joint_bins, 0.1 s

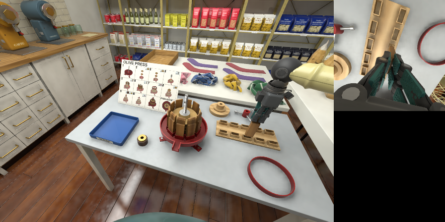R joints 119 60 66 112 -76 -86 -34, 673 -314 918, -1 0 -100, -99 12 1, 8. Torso joints 495. Head 11 40. Camera 134 15 1353, 75 14 -64, 19 -98 0

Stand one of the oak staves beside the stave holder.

128 128 128 128 128 129 128 1 128 128 128
